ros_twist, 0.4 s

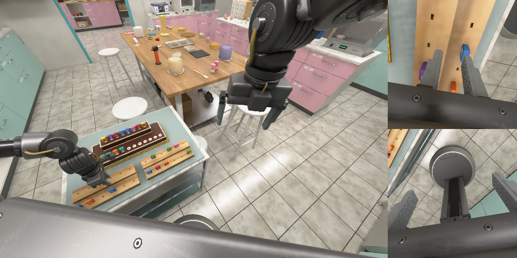R 377 -86 499, 0 0 -100, 0 -100 0, 110. L 279 448 119, 0 0 -100, -79 -62 0, 29. Camera 126 11 750, 64 9 -77, 13 -99 0

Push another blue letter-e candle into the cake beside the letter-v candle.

right_twist: {linear: {x: 0.000, y: 0.000, z: 0.000}, angular: {x: 0.00, y: 0.00, z: 0.00}}
right_gripper: {position: 0.110}
left_twist: {linear: {x: -0.044, y: -0.009, z: -0.023}, angular: {x: 0.00, y: 0.00, z: 0.00}}
left_gripper: {position: 0.029}
